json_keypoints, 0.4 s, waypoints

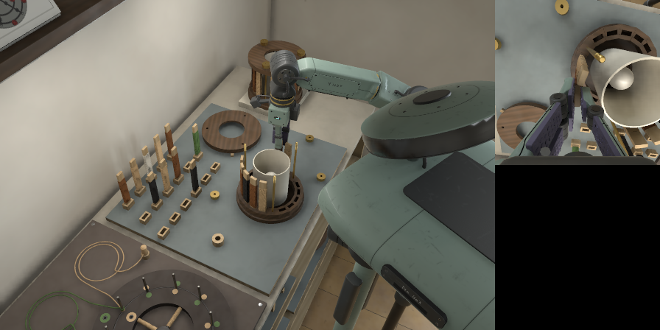R 566 -41 1029, 0 0 -100, -58 82 0, 7. Base. Camera -141 603 1916, 56 -42 -72, -60 -80 0
{"arm": {"points": [566.0, -40.8, 1148.6, 574.1, -51.7, 1028.6, 558.5, -29.7, 1028.6]}, "base": [0.0, 0.0, 0.000]}

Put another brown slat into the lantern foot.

{"arm": {"points": [566.2, -41.3, 1146.6, 578.7, -58.6, 1026.4, 553.2, -22.6, 1026.7]}, "base": [-0.1, -0.2, 0.000]}
